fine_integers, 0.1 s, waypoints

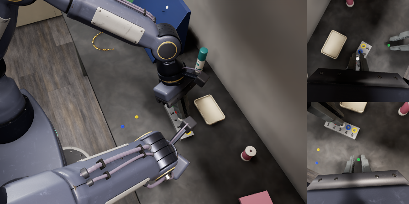R 438 -179 40, 34 22 -91, 45 -89 -6, 19. L 524 -88 52, 14 -38 -91, -93 -37 1, 9. Camera 276 -380 721, 24 45 -86, 91 -41 4
43833,-17920,3999,-28634,-6564,-5816,1909,52423,-8781,5181,23639,-15974,4964,932

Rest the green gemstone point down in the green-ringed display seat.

43739,-17944,3606,-28924,-6929,-6034,1909,52455,-8963,4772,23822,-16219,4801,872
